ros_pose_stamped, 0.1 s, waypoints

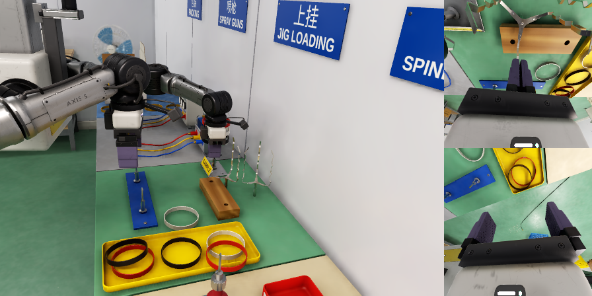R 365 -439 302, 0 0 -100, 0 -100 0, 94. L 599 -130 150, 0 0 -100, 3 -100 0, 1. Camera 447 -1135 623, 16 90 -41, 99 -15 6
right_pose: {position: {x: 0.3647, y: -0.4390, z: 0.3022}, orientation: {x: 1.000, y: 0.000, z: -0.001, w: 0.000}}
right_gripper: {position: 0.0940}
left_pose: {position: {x: 0.5989, y: -0.1297, z: 0.1503}, orientation: {x: 1.000, y: 0.013, z: 0.001, w: 0.001}}
left_gripper: {position: 0.0014}

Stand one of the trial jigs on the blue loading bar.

right_pose: {position: {x: 0.3649, y: -0.4383, z: 0.3023}, orientation: {x: 1.000, y: 0.001, z: -0.001, w: 0.000}}
left_pose: {position: {x: 0.5989, y: -0.1295, z: 0.1703}, orientation: {x: 1.000, y: 0.013, z: 0.000, w: 0.001}}
left_gripper: {position: 0.0002}
